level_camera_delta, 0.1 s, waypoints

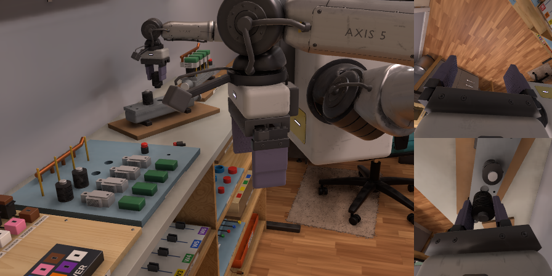R -207 394 1635, 0 100 -1, -92 0 39, 39. L 52 238 519, 0 100 0, -16 0 99, 94. Base. Camera 1476, -2 37 93, 100 5 0

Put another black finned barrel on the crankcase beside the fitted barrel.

R504526512500501500490 L500500500 B500500500
